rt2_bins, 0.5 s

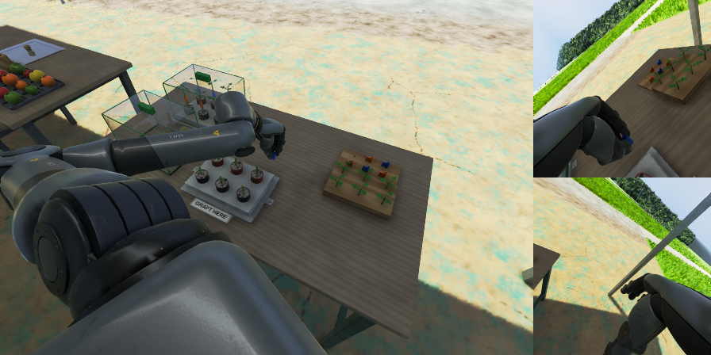R 514 -304 1319, 0 0 -100, 100 0 0, 96, tips 17 -13 122, 29 106 123, 6 107 125, -18 107 121. L 432 451 947, 5 -2 -100, -98 -18 -4, 2, tips 17 -36 123, 24 -56 125, 6 -53 124, -13 -41 58. Base. Head 52 50. Camera 98 60 1446, 40 50 -77, 78 -62 0

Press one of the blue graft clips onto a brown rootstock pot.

0 128 128 128 128 128 128 0 128 128 128 128 128 128 128 128 128 128 128 128 93 140 126 128 126 122 255 128 128 128 128 128 128 128 128 128 128 128 128 128 128 128 128 128
